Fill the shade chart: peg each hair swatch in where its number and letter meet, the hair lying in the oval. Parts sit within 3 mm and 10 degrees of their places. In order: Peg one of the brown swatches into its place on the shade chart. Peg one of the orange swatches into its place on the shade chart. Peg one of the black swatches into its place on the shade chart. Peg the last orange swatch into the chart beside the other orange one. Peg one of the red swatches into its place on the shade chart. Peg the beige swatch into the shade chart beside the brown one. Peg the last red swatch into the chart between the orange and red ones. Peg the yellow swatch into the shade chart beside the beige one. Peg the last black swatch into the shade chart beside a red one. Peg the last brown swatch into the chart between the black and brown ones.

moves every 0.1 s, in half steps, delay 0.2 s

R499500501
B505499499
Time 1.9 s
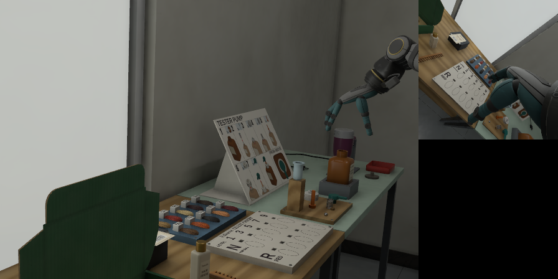C511 R587552571500600500410500543081t513490603i518589604m503590605e645526495

B516497496
B531494493
B544491490
B552489489
B554489488
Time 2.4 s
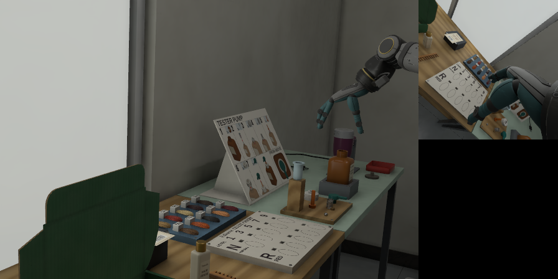C511 R581552577500600500410500544081t513490603i518589604m503590605e640526499

B549490489
B539492491
B525495494
hold
hold
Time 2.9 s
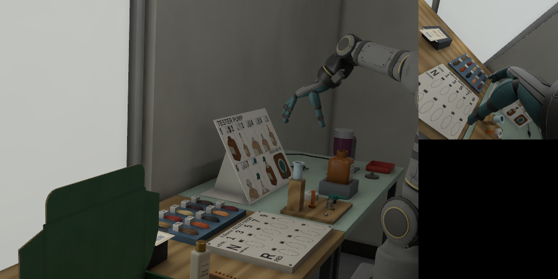C511 R563553596500600500412500548081t513490603i518589604m503590605e619526515

B500500500
Rm500499500
Ri498500500m500484499
Ri496500500m500463488
Ri496500500m501453468
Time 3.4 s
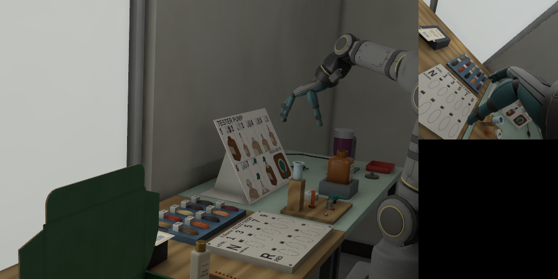C511 R563553597500600500412500548081t513490603i518589604m503589605e617526517

Ri497500500m502464463
Rm501484473
hold
Rm500498494
Rm500500496
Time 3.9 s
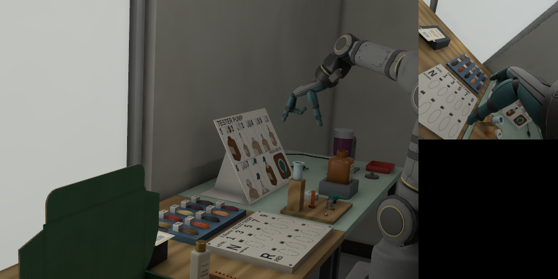C511 R563552597500600500412500548061t513490603i513589604m505537568e616526517

R493500501499502501500t500506501i500495501
R486502500494506503500t500511501i500489501
R472506499489512505500t500512501i500488501
R453510498480518508500t500513500i500487500
R438516496474526511500t500512500i500489500
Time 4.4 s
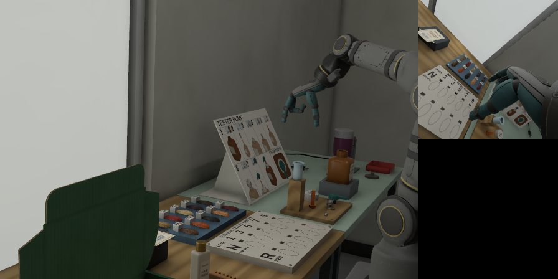C511 R562553597499600498413500550049t513497604i513580605m505537563e616526518

R429520496471530511500t500506500i500494500m500500499
R427522493470534509500t501519498i501481498m501500497
R425522491470534509500t500501500i500499500m500499500
R427526490470536506500t501515498i501486498m500499499
R427528487472536505500t499495501i499507501m500500501
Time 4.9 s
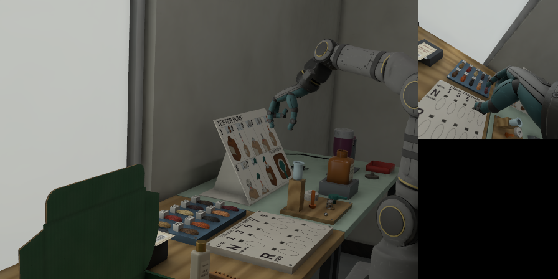C511 R548556595490598480425506566021t513516604i514561605m505537561e613525522

R428530489473538504500
R430532487474540502500
R432534487476542501500t500496500
R435536487479542498500
R437538489482542498500
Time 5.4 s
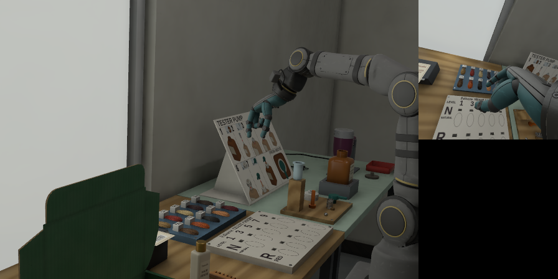C511 R532562592480591465445519581027t512513605i513567606m505537562e608525527

R439540489484542498500
R444540490489544497500
R446540490490544496500
R451538492494544497500
R452538493497542497500
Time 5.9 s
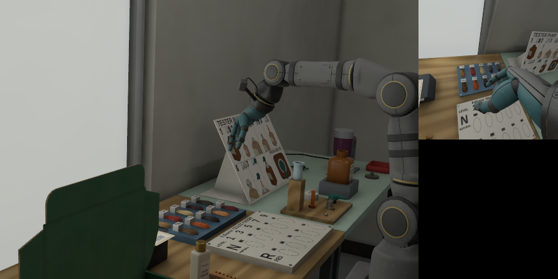C511 R519571589470587462473530591028t513511605i513567606m505537562e603526532

R456538495501542499500
R458536496504542499500
R460534499508542500500
R462532503511540500500
R463530505516538502500
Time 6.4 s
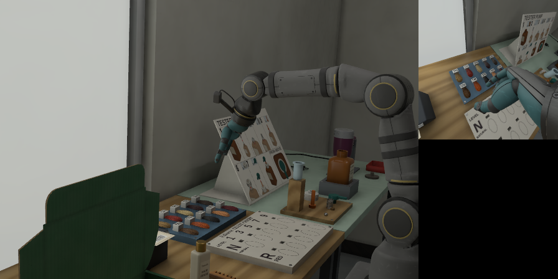C511 R509579588461588472503531595028t513511605i513567606m505537562e597527535

R466526505518538505500
R467522506521536508500
R467516506524534510500
R467512509527530510500
R466508511529528513500
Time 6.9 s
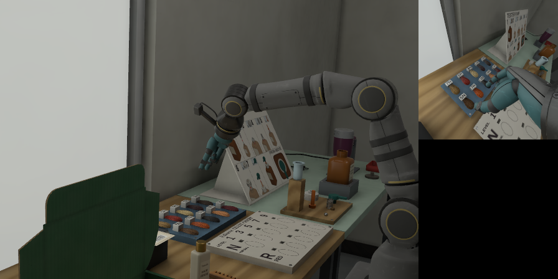C511 R501585589454589495529520594028t513511605i513567606m505537562e590530536

R464502509529524516500
R466498508531520518500
R469494505528516518500
R476494504522510515500
R486496503513506510500
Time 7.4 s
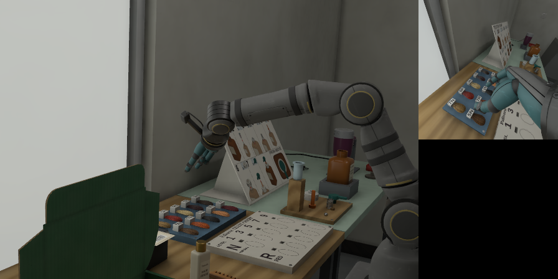C511 R494586592447582523545504589028t513511605i513567606m505537562e583532535

hold
R499498501
hold
hold
hold
hold
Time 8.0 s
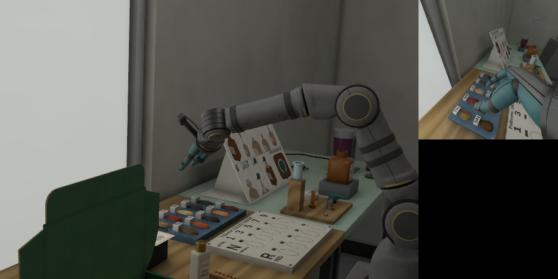C511 R491585592443576531548500588028t513511605i513567606m505537562e581533533

hold
R501500501
R501500504
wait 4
R500504500
R500514500e501514501
R501528501e501530501
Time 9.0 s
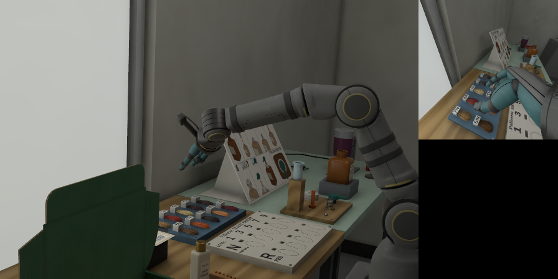C511 R491585593443576531548500588028t513511605i513567606m505537562e581533534

R501544501e501546501
R501558501e499552501
R501564501e499554501
R500560503e499554501
R500554503e500554500
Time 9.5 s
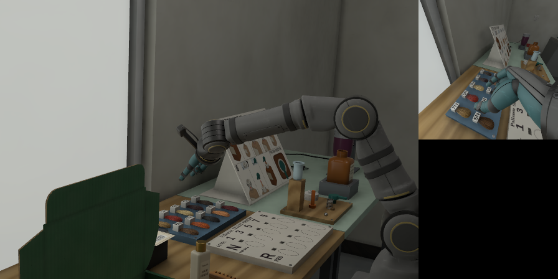C511 R491593593443576531548500588028t513511605i513567606m505537562e581540534

R500554500e500554500
R500554500e500554500
R500552500e500554500
R501552501e500554500
R501552501e500554500
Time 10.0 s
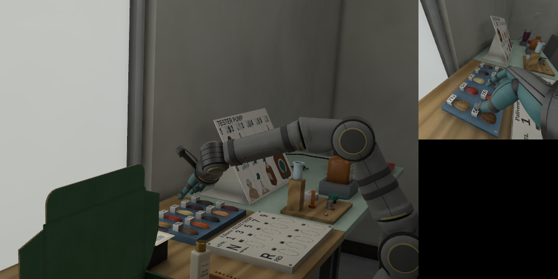C511 R491605593443576531548500588028t513511605i513567606m505537562e580551534

R501554501e500554500
R499550501e500554500
R499542501e501552499
R500528500e501540499
hold
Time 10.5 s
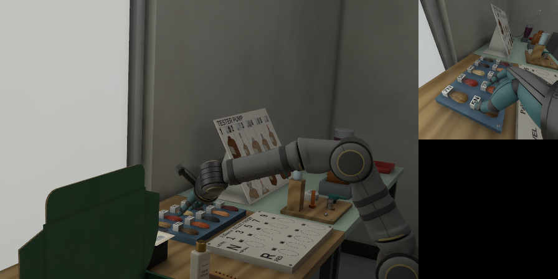C511 R491617593443576531548500588028t513511605i513567606m505537562e580563534

R501504501
hold
hold
R493514507t500506500i500495500
R486528511501500499500
R480538514t500506500i500494500
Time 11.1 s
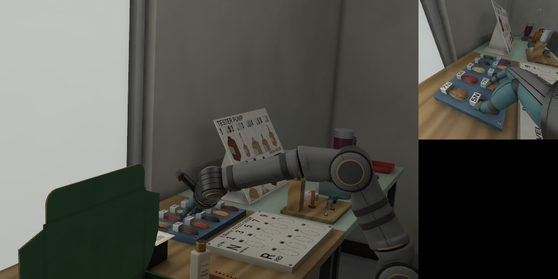C511 R491619593443576531548500588028t513511605i513567606m505537562e581568534

R479538512t500505500i500493500
R484530510t500505500i500493500
R490520507t500505500i500493500
R496510504t500505500i500493500
R497504503t500502499i500496499
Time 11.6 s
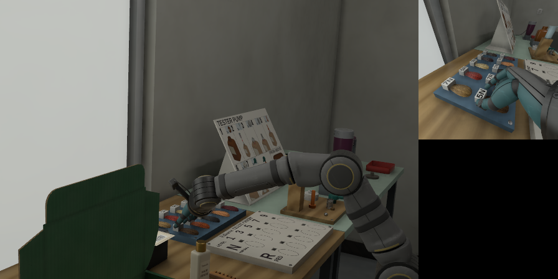C511 R488626595444577531548499588016t513519605i513558606m505537562e576571535

Rt500506498i501493498m500500499
Rt501511497i502490496m500500497
Rt501512497i502489496
R500500500m500500497
R500488500i501489497m500500497
R501472501
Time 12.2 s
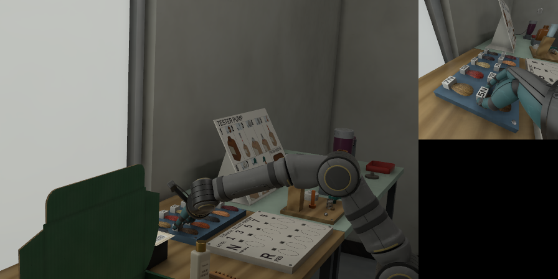C511 R487627595444577531548499588012t513521604i513555605m505537559e575571536

R511452503
R530442508m500500497
R562450513
R596466519
R621484522t500511497m500500498
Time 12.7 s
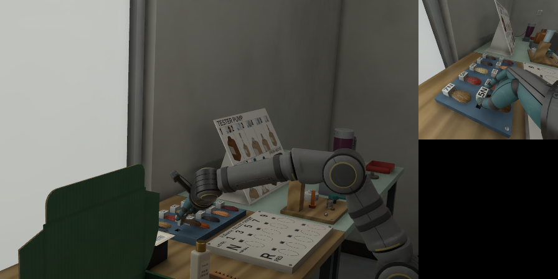C511 R490619596444577531548499588012t513521604i513555605m505537556e578570535

R632494525
R638500525
R638500525
R638500525
R632504525
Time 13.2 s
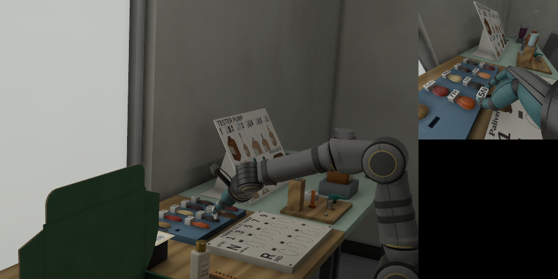C511 R516616601443576531548499588012t513521604i513555605m505537553e597561530

R613516522
R589528517
R554534510
R525532506
R507522502
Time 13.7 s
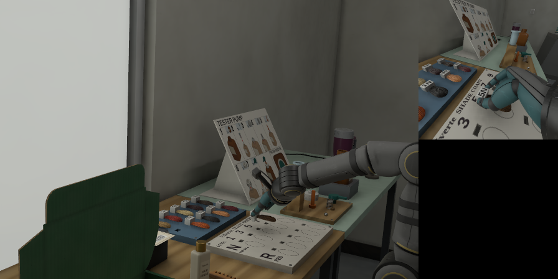C511 R540619605443576531548500588012t513521604i513555605m505537553e615560523

hold
hold
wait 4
R499500501
hold
hold
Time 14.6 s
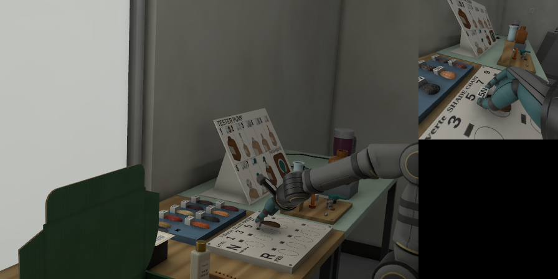C511 R542623605444577531548499588012t513521604i513555605m505537553e616560522

R499502501
R499504501
R500508500
R500510500
R500510500
R499510501
R499510501
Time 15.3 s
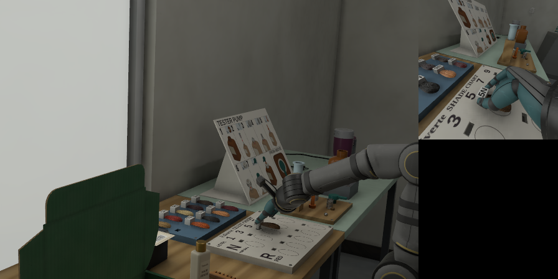C511 R542624605444577531548499588012t513521604i513555605m505537553e615560522

R500510503
R501510501
R501512501
R500510500
R499506501
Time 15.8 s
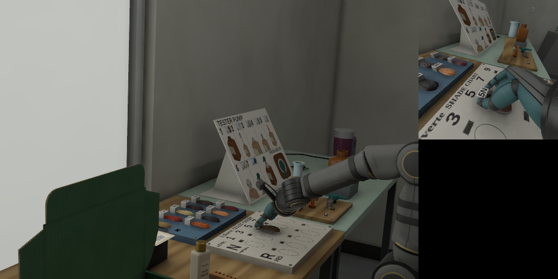C511 R542626605444577531548499588012t513521604i513555605m505537553e614560523

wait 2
Rt500505499i501494499
R499500501t501500500i500499500
Rt500499500i500501500
R499498501t500499500i500502500
R499488501t500498500i500502500
R496478501t500497500i500503500
R480468502t500492500i500509500m500499503
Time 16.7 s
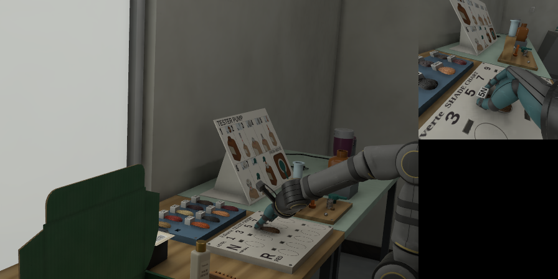C511 R542627605444577531548499588015t513520604i512557605m505537553e614560523

R458466502t500493500i500509500m500500505
R428474503499500499500m500500505
R401486504497500497500m500500505
R383496505497500494500m500500504
R377500505497500494500m500500503
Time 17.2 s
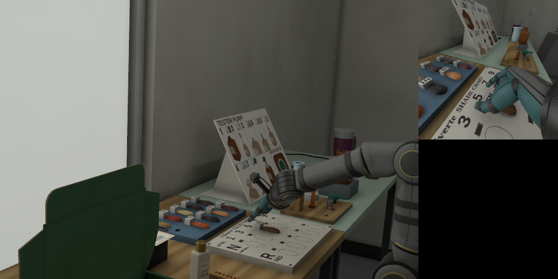C511 R536621605444577531548500588027t513512604i512566606m505537557e611560524

R377502505497500494500m500500502
R381504503497500494500
R395504504497500494500
R414502502497500494500
R439500503496500496500
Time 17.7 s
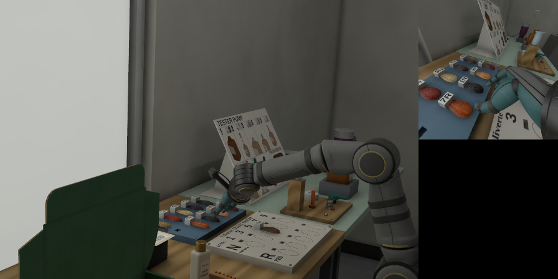C511 R511621606448580529549499587028t513511604i512567606m505536562e591563534

R459500501
R479500501
hold
hold
hold
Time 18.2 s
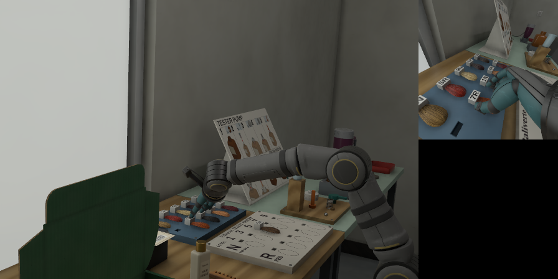C511 R498621606451582528549500587028t513511604i512567606m505536562e581569538

hold
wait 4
R493508504t500505500i500495500
R487518507
R483526511t500505500i500494500
R483526511t500504500i500494500
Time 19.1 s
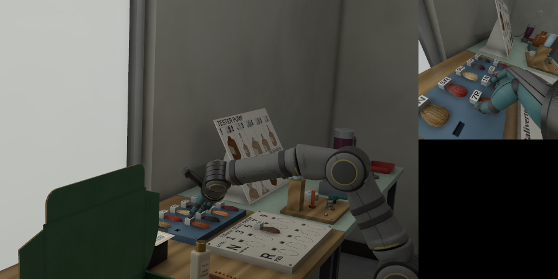C511 R497622607450582528548500587025t513513604i512565606m505536562e580569538

R486520508t500504500i500494500
R491514505i500494500
Rt500504500i500494500
Rt500504500i501493500
R499500501t500501500i501497499
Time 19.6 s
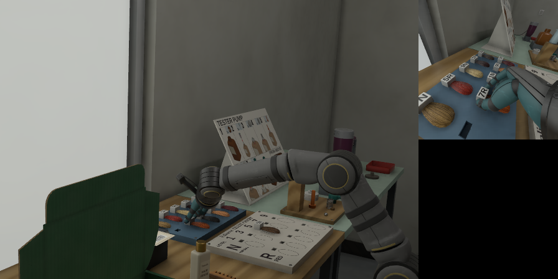C511 R494627608450582528549500587015t513519604i513556606m505536562e576572540

Rt500505499i501494498m500500499
Rt500509498i501490497m500500497
R501498501t501511498i501489497
R501488501t501512498i502489497m500500497
R503474500i502489497m500500497
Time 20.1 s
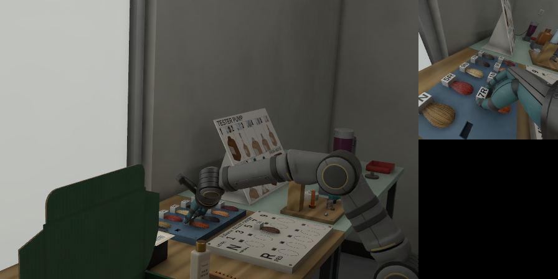C511 R494627608450582528548500587013t513520604i513554605m506536560e576572540

R508456500t501512497
R524444499m500500497
R555448500
R586464498
R612482498m500500498
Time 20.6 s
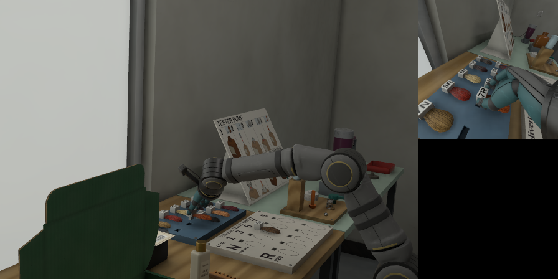C511 R496619608450582528548500587012t513520604i513554606m506537556e578570539

R627492497
R633498497
R636500497500500497500m500501499
R636500497
R636500497
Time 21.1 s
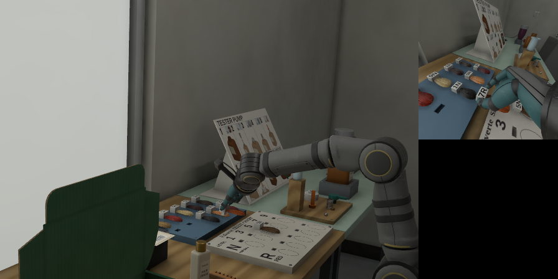C511 R521616608450582528548500588012t513520604i513554606m506537554e597562532

R634500496
R633500497
R630502497
R625504497
R605516496
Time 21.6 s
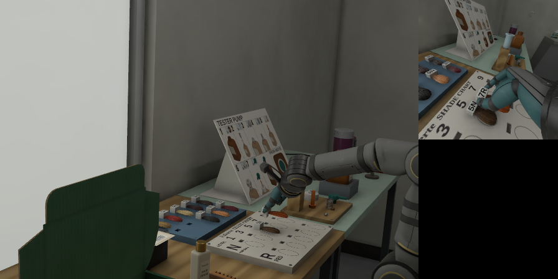C511 R550616607450582528548499588013t513520604i513554606m506538553e618560521

R579528499
R547534500
R523532500
R506522500
hold
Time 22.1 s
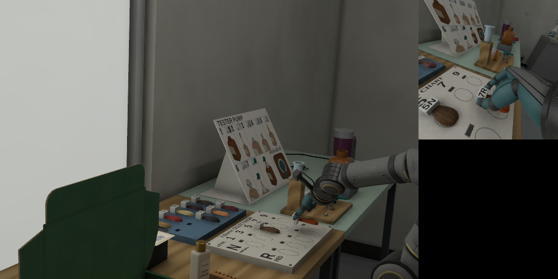C511 R569620606451582528548499588013t513520604i513554606m506538553e630564511

R499504501
hold
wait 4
R497500503
hold
Rt502511497m500500499
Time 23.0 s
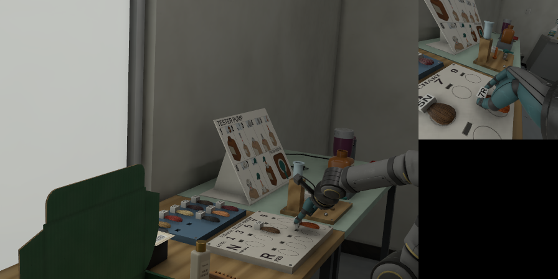C511 R569622606451583528548499588013t513520604i513554606m506538553e630564511

hold
hold
hold
R500502500
R500506500
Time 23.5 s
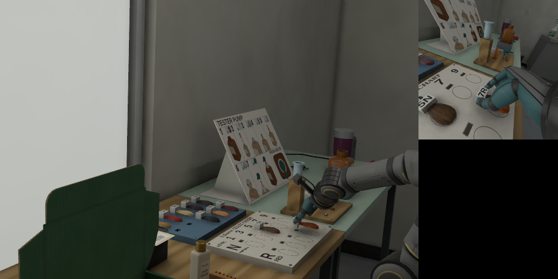C511 R569622606451583528548499588013t514520604i513554606m506538552e629563511

R500510500
R499512501
R500514503
R501514501
R500514500
